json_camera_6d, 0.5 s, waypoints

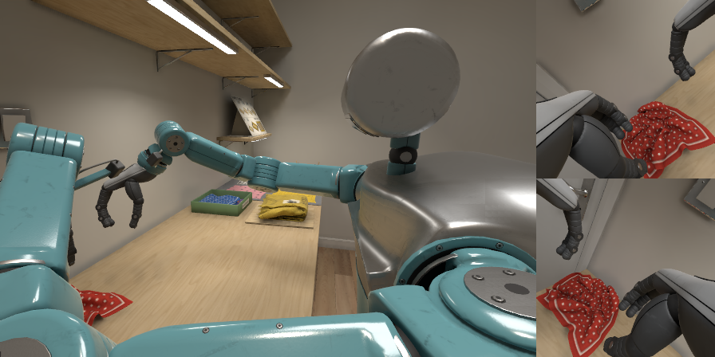R -335 98 602, -5 100 3, -100 -5 3, 42, tips 15 18 124, 21 75 125, 4 75 126. L -364 130 458, 2 92 40, 94 12 -33, 41, tips 14 -18 124, 21 -75 125, 4 -75 126. Base. Camera 1220, 1 -98 -22
{"right": {"position": [-0.335, 0.098, 0.602], "rotation": [-0.027, 0.032, -0.999, -0.998, -0.050, 0.026], "gripper": 0.042, "thumb": [0.015, 0.018, 0.124], "index": [0.021, 0.075, 0.125], "middle": [0.004, 0.075, 0.126]}, "left": {"position": [-0.364, 0.130, 0.458], "rotation": [0.346, -0.381, 0.857, 0.938, 0.118, -0.326], "gripper": 0.041, "thumb": [0.014, -0.018, 0.124], "index": [0.021, -0.075, 0.125], "middle": [0.004, -0.075, 0.126]}, "base": [0.000, 0.000, 0.000]}

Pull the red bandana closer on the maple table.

{"right": {"position": [-0.334, 0.098, 0.603], "rotation": [-0.027, 0.030, -0.999, -0.998, -0.050, 0.026], "gripper": 0.042, "thumb": [0.015, 0.018, 0.124], "index": [0.021, 0.075, 0.125], "middle": [0.004, 0.075, 0.125]}, "left": {"position": [-0.364, 0.130, 0.459], "rotation": [0.346, -0.380, 0.858, 0.938, 0.117, -0.326], "gripper": 0.042, "thumb": [0.015, -0.018, 0.124], "index": [0.021, -0.075, 0.125], "middle": [0.004, -0.075, 0.125]}, "base": [0.000, 0.016, 0.000]}
